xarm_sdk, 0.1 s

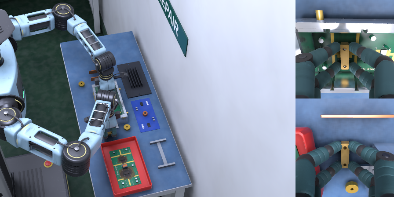R 428 -163 821, 0 0 -100, -2 100 0, 7, tips 19 -11 130, 19 12 131, -19 12 130, -19 -12 130. L 465 30 825, 0 0 -100, 2 -100 0, 11, tips 19 13 131, 19 -14 131, -19 -13 131, -19 14 131. Base. Camera 253 -1244 2349, 19 61 -77, 96 -26 3
right.set_servo_cartesian([427.9, -162.7, 821.4, 179.9, 0.0, -178.8])
right.set_gripper_position(55)
right.move_thumb(18.5, -11.1, 130.3)
right.move_index(18.6, 12.4, 130.5)
right.move_middle(-18.6, 12.0, 130.5)
right.move_ring(-18.6, -11.7, 130.2)
left.set_servo_cartesian([464.9, 29.7, 825.1, -180.0, 0.0, 0.9])
left.set_gripper_position(80)
left.move_thumb(18.6, 12.9, 131.4)
left.move_index(18.6, -13.8, 131.0)
left.move_middle(-18.6, -13.0, 130.9)
left.move_ring(-18.6, 13.9, 130.6)
base.move(0.0, 0.0, 0.0)

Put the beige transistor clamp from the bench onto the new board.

right.set_servo_cartesian([430.0, -153.7, 856.3, 179.9, 0.0, -178.8])
right.set_gripper_position(0)
right.move_thumb(18.5, 0.7, 124.9)
right.move_index(18.6, -6.3, 121.0)
right.move_middle(-18.6, -5.6, 121.8)
right.move_ring(-18.6, 6.1, 121.5)
left.set_servo_cartesian([464.8, 29.6, 830.1, -180.0, 0.1, 0.9])
left.set_gripper_position(131)
left.move_thumb(18.6, 15.6, 131.3)
left.move_index(18.6, -17.3, 130.9)
left.move_middle(-18.6, -15.5, 130.8)
left.move_ring(-18.6, 16.6, 130.5)
